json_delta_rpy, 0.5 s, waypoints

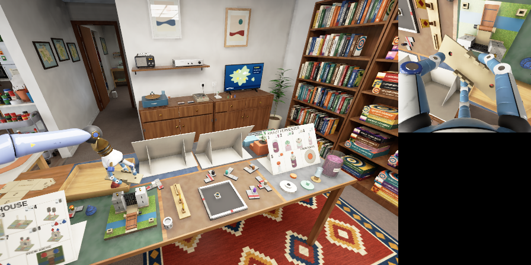R 490 -491 247, 1 -31 -95, 40 87 -28, 69, tips 0 -49 147, 34 19 153, -34 18 153. Base. Camera -213 -653 801, 84 -26 -47, -31 -95 -2

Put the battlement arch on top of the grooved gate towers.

{"arm": {"position": {"x": -2.2, "y": -9.8, "z": -63.3}, "rotation": {"roll": -0.4, "pitch": 8.8, "yaw": 20.3}, "grip": 0.38, "thumb": {"thumb_x": 0.0, "thumb_y": -0.1, "thumb_z": 0.0}, "index": {"index_x": -7.1, "index_y": -1.1, "index_z": -0.7}, "middle": {"middle_x": 7.2, "middle_y": -1.1, "middle_z": -0.8}}}
